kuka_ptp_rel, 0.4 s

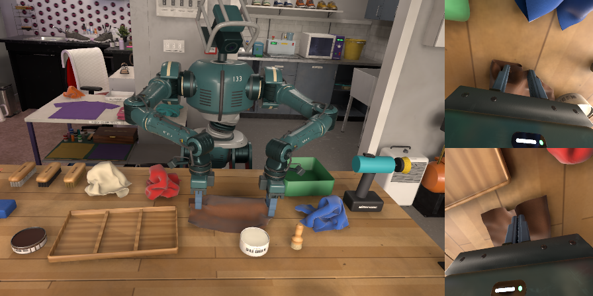R joints 85 15 -92 66 87 -86 -38, 555 -72 30, 0 -1 -100, -100 1 0, 2. L joints 84 29 -92 76 86 -84 -43, 546 159 16, 0 0 -100, 100 -1 0, 38. Torso joints 393. Base. Camera 1350 -55 604, -90 5 -43, 3 100 6

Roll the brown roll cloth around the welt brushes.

R: GRIP(0.0)
L: PTP_REL {A1 -0.37, A2 -0.08, A3 -0.09, A4 -0.19, A5 -0.23, A6 0.34, A7 -0.07}
